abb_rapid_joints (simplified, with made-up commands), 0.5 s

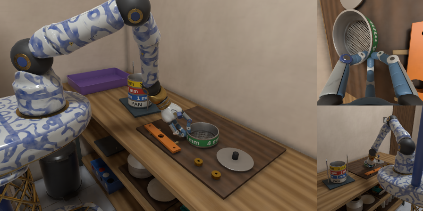R joints 49 59 30 117 48 -45 139, 506 -271 46, 37 -48 -80, -51 61 -60, 6, tips 0 -12 147, 8 7 145, -8 6 145. Torso joints 575. Base. Camera -156 -725 553, 66 61 -43, 69 -72 3
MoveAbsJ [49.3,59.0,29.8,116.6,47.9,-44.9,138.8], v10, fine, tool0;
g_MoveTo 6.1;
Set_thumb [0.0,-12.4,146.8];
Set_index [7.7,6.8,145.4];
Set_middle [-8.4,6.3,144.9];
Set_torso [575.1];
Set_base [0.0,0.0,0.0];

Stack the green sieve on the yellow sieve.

MoveAbsJ [50.1,52.0,32.2,119.4,54.3,-42.9,134.7], v100, fine, tool0;
g_MoveTo 0.0;
Set_thumb [0.0,-3.8,143.4];
Set_index [2.5,1.2,142.5];
Set_middle [-3.8,1.8,142.3];
Set_base [0.0,-0.2,0.0];
